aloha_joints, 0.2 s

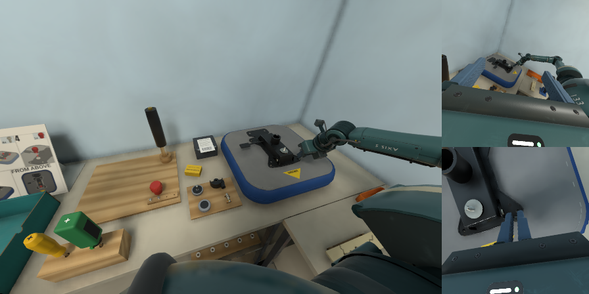R joints 74 94 -92 103 -108 47 29, 435 -535 133, 48 -11 -87, -20 -98 1, 10. L joints 44 54 7 116 -53 71 -11, 376 207 531, 25 -97 -7, -96 -25 15, 110. Torso joints 430. Base. Head -21 39. Camera 109 -30 569, 73 -27 -63, -35 -94 0
[0.761, 0.938, 0.118, 2.023, -0.930, 1.244, -0.196, 1.00, 1.295, 1.633, -1.598, 1.791, -1.884, 0.812, 0.502, 0.09, 0.430, 0.000, 0.000, 0.000, -0.361, 0.680]

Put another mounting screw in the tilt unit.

[0.761, 0.938, 0.117, 2.023, -0.930, 1.244, -0.196, 1.00, 1.294, 1.625, -1.598, 1.780, -1.880, 0.810, 0.498, 0.00, 0.430, 0.000, 0.000, 0.000, -0.361, 0.680]
